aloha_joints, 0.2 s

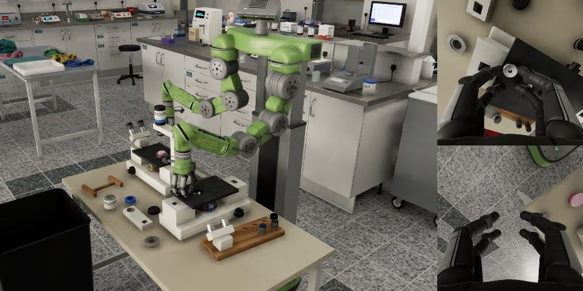R joints 75 -26 78 54 130 135 0, 179 -568 98, 0 0 -100, 58 81 0, 35, tips 18 -26 146, 18 25 147, -18 25 147, -18 -26 147. L joints -4 14 39 64 105 165 135, 565 161 154, 0 0 -100, -90 -45 0, 21, tips 18 18 147, 18 -19 147, -18 -16 147, -18 17 146. Torso joints 659. Base. Camera 1373 1384 976, -57 -72 -39, -79 62 2
[-0.074, 0.252, 0.689, 1.126, 1.827, 2.878, 2.364, 0.17, 0.018, 0.018, 0.147, 0.018, -0.019, 0.147, -0.018, -0.016, 0.147, -0.018, 0.017, 0.146, 1.314, -0.459, 1.370, 0.940, 2.263, 2.356, 0.000, 0.28, 0.018, -0.026, 0.146, 0.018, 0.025, 0.147, -0.018, 0.025, 0.147, -0.018, -0.026, 0.147, 0.659, 0.000, 0.000, 0.000]

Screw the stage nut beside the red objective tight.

[-0.070, 0.260, 0.723, 1.057, 1.922, 2.776, 2.036, 0.05, 0.018, 0.014, 0.146, 0.018, -0.016, 0.146, -0.018, -0.013, 0.146, -0.018, 0.015, 0.145, 1.313, -0.458, 1.369, 0.940, 2.263, 2.356, 0.000, 0.28, 0.018, -0.025, 0.147, 0.018, 0.025, 0.147, -0.018, 0.025, 0.147, -0.018, -0.026, 0.147, 0.659, 0.000, 0.000, 0.000]
